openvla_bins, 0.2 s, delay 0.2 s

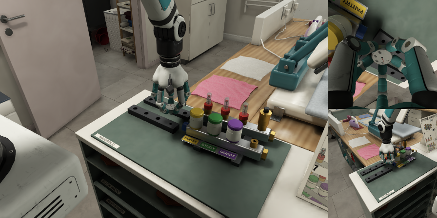R 23 -8 783, 3 82 56, -56 -45 69, 33, tips 0 -25 146, 23 -8 146, 14 19 146, -14 20 146, -24 -8 146. Base. Camera 538, -3 -83 -56

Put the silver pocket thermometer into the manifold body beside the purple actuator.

154 125 106 126 119 122 29 128 128 128 129 127 128 128 128 129 128 128 129 127 128 128 128 128 128
